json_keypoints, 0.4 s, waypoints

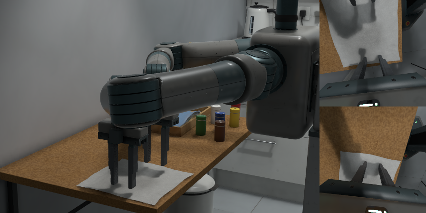R 372 195 796, 0 0 -100, -100 1 0, 45. L 374 382 794, 0 0 -100, -100 1 0, 45. Base. Camera -316 1546 1365, 43 -86 -26, -89 -45 1
{"right": {"points": [371.7, 195.2, 915.9, 404.1, 194.4, 795.9, 339.1, 195.1, 795.9]}, "left": {"points": [374.3, 383.0, 914.2, 341.6, 382.9, 794.3, 406.5, 382.0, 794.1]}, "base": [0.0, 0.0, 0.000]}

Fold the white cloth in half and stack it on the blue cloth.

{"right": {"points": [371.4, 195.6, 891.8, 403.9, 194.9, 771.8, 338.9, 195.6, 771.9]}, "left": {"points": [374.3, 383.9, 891.4, 341.5, 383.8, 771.5, 406.5, 382.9, 771.3]}}
